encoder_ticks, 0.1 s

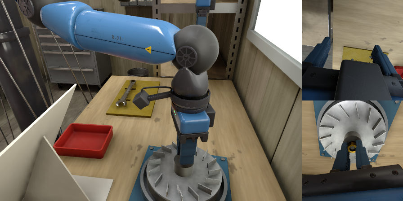R joints 18 29 57 0 -86 -32, 576 -376 109, 0 0 -100, -25 97 0, 18. L joints -5 33 77 0 -109 5, 617 165 254, 0 0 -100, 0 -100 0, 94. Torso joints 830. Base. Camera 562 -695 424, -15 85 -50, 99 16 -2
2252,2373,2698,2049,1075,1680,18,1987,2419,2919,2048,806,2109,94,830,0,0,2048

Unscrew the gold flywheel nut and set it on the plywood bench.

2253,2370,2704,2050,1071,1378,0,1987,2418,2922,2048,805,2109,94,830,0,0,2048
